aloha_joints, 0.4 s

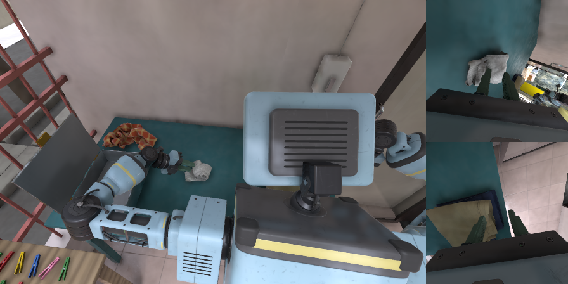R joints 131 57 -67 122 107 -110 67, 428 -263 903, 0 0 -100, 2 -100 0, 49. L joints 101 97 -79 113 143 -50 11, 441 374 778, 30 -75 -58, 22 -54 81, 25. Torso joints 232. Base. Camera -107 202 1569, 67 8 -74, 14 -99 2
[1.770, 1.700, -1.377, 1.977, 2.491, -0.878, 0.189, 0.23, 2.293, 1.003, -1.169, 2.133, 1.859, -1.928, 1.175, 0.45, 0.232, 0.000, 0.000, 0.000]

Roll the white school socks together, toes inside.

[1.776, 1.698, -1.288, 2.009, 2.331, -0.945, 0.373, 0.28, 2.293, 1.003, -1.169, 2.133, 1.859, -1.928, 1.175, 0.45, 0.232, 0.000, 0.000, 0.000]
